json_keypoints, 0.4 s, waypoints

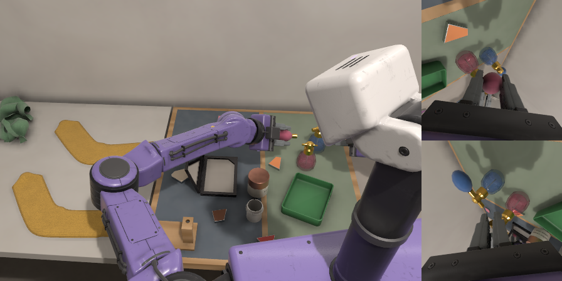R 552 -222 122, 71 42 -57, -68 19 -71, 11. L 589 -89 120, 32 -79 -52, 68 -19 71, 33. Base. Camera -184 234 876, 72 -10 -69, -16 -99 -1
{"right": {"points": [467.0, -272.2, 190.4, 562.1, -224.4, 132.9, 541.1, -218.7, 111.1]}, "left": {"points": [551.0, 6.2, 182.3, 607.5, -93.7, 138.3, 571.3, -83.7, 101.0]}, "base": [0.0, 0.0, 0.000]}

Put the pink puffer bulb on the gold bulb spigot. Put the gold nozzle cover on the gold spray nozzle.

{"right": {"points": [470.7, -258.4, 160.4, 562.3, -210.0, 99.0, 548.6, -206.2, 84.9]}, "left": {"points": [549.0, -6.8, 152.2, 593.7, -104.1, 96.8, 579.4, -99.9, 82.0]}}
